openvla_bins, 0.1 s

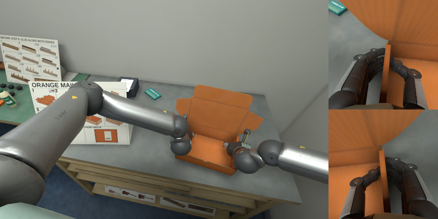R 319 168 731, 25 3 97, 93 26 -25, 3, tips 0 -10 144, 23 11 146, 0 12 146, -23 12 147. L 89 102 788, 14 -8 99, 96 25 -11, 4, tips 0 19 144, 23 -3 146, 0 -3 146, -23 -2 146. Base. Camera 686, 0 -68 -73

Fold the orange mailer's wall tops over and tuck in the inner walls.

128 128 128 128 128 128 0 128 128 128 128 128 128 128 128 128 128 128 128 128 130 129 129 128 127 0 128 129 129 128 128 128 128 128 128 128 128 128 128 128 128
